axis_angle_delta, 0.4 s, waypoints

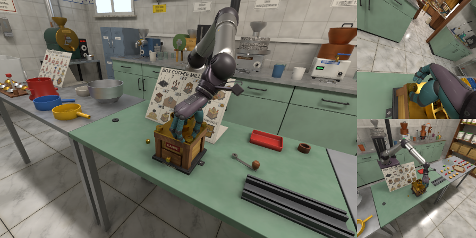R 670 269 139, 0 0 -100, 85 -53 0, 29, tips 15 24 124, 23 68 124, 6 68 124, -10 41 65, -21 39 59. Base. Camera 1069 461 419, -78 -44 -45, -51 86 4

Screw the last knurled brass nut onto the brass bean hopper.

position: -0.3 0.3 0.1; rotation: 0.00 0.00 1.00 27.7; gripper: 1.2; thumb: 0.0 -0.1 0.1; index: 0.1 0.1 0.1; middle: 0.1 0.1 0.1; ring: 0.0 0.0 0.0; little: 0.0 0.0 0.0
base: 0.0 0.0 0.0
